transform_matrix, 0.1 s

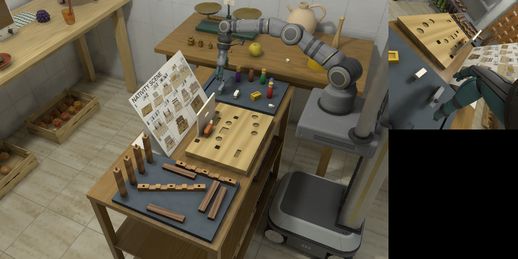R 595 -32 139, 0 -21 -98, -1 98 -21, 81, tips 13 -9 104, 18 87 105, 3 87 105. Base. Camera 35 1281 1052, 37 -65 -67, -89 -45 -5
matrix: -1.000 -0.005 0.005 0.595 -0.006 0.978 -0.210 -0.032 -0.004 -0.210 -0.978 0.139; gripper: 0.081; thumb: 0.013 -0.009 0.104; index: 0.018 0.087 0.105; middle: 0.003 0.087 0.105
base: 0.000 0.000 0.000

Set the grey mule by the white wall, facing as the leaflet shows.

matrix: -1.000 0.001 0.002 0.603 0.000 0.975 -0.220 -0.036 -0.002 -0.220 -0.975 0.110; thumb: 0.013 -0.008 0.104; index: 0.018 0.086 0.105
